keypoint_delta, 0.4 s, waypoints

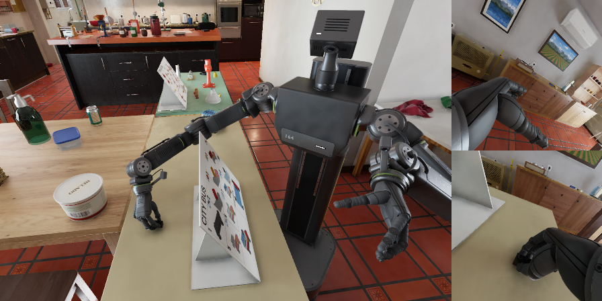R -242 648 525, 34 94 -3, -10 0 -99, 11, tips 13 25 104, 21 48 105, 5 49 105, -8 34 50, -18 33 46. L 231 330 263, -93 23 -30, -31 -1 95, 81, tips 13 10 103, 18 -89 104, 3 -89 105, -11 -90 102, -24 -88 86. Base. Camera 1425, 0 55 83, 100 1 0

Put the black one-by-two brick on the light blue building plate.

R500468502498500487499500508t502517494i498491496m500492497r500500498l500501498 L500500500 B500500500
